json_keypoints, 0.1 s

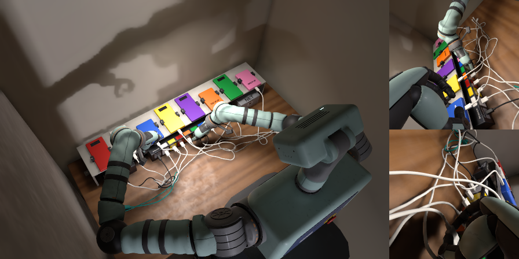R 508 -18 832, 21 -3 -98, 10 100 0, 5, tips 16 26 91, 15 50 92, 6 38 52. L 473 228 1042, 9 2 -100, -26 97 0, 9, tips 15 -24 90, 14 -55 92, 5 -36 62. Base. Camera -86 446 2074, 44 -32 -84, -56 -83 2
{"right": {"points": [482.7, -15.3, 948.9, 507.2, -30.9, 831.8, 509.7, -5.9, 831.7], "thumb": [16.3, 26.3, 90.8], "index": [14.9, 50.4, 92.3], "middle": [5.7, 37.5, 52.1]}, "left": {"points": [462.5, 225.9, 1162.0, 469.1, 242.3, 1042.4, 476.6, 213.9, 1042.5], "thumb": [14.6, -23.7, 90.4], "index": [14.4, -55.2, 91.8], "middle": [5.5, -36.2, 62.5]}, "base": [0.0, 0.0, 0.000]}

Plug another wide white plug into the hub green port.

{"right": {"points": [480.6, -15.8, 949.4, 505.8, -26.8, 832.2, 506.9, -6.8, 832.3], "thumb": [17.1, 33.6, 87.8], "index": [15.9, 44.4, 89.4], "middle": [5.7, 37.6, 52.0]}, "left": {"points": [462.7, 225.9, 1161.9, 469.3, 242.2, 1042.3, 476.8, 214.0, 1042.4], "thumb": [14.6, -23.3, 90.7], "index": [14.2, -54.9, 91.7], "middle": [5.5, -36.2, 62.7]}, "base": [0.2, 0.0, 0.000]}
